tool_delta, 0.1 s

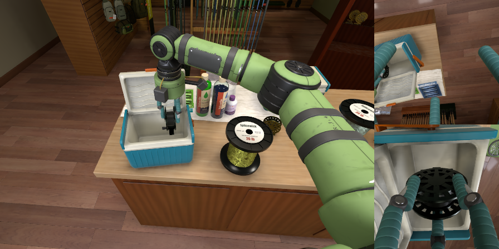R -48 413 435, 0 100 0, 60 0 -80, 47. L -365 151 263, 0 100 0, -97 0 -26, 102. Camera 609, 0 73 68, 100 0 0

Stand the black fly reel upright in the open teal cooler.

R501500563500500500491 L500500500
